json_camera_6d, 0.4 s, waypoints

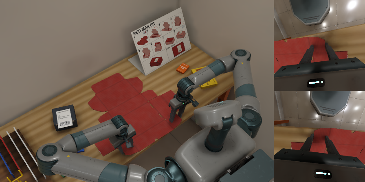R 221 153 1677, -11 69 72, -81 36 -47, 51. L -54 303 1553, 11 57 81, -81 53 -27, 51. Base. Camera 1413, 0 -64 -77
{"right": {"position": [0.221, 0.153, 1.677], "rotation": [0.577, 0.631, -0.519, -0.809, 0.357, -0.467], "gripper": 0.051}, "left": {"position": [-0.054, 0.303, 1.553], "rotation": [0.579, 0.627, -0.520, -0.808, 0.526, -0.265], "gripper": 0.051}, "base": [0.000, 0.000, 0.000]}

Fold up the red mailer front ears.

{"right": {"position": [0.193, 0.140, 1.631], "rotation": [0.578, 0.632, -0.517, -0.808, 0.354, -0.471], "gripper": 0.050}, "left": {"position": [-0.026, 0.260, 1.532], "rotation": [0.579, 0.629, -0.519, -0.808, 0.530, -0.258], "gripper": 0.051}, "base": [0.000, 0.000, 0.000]}
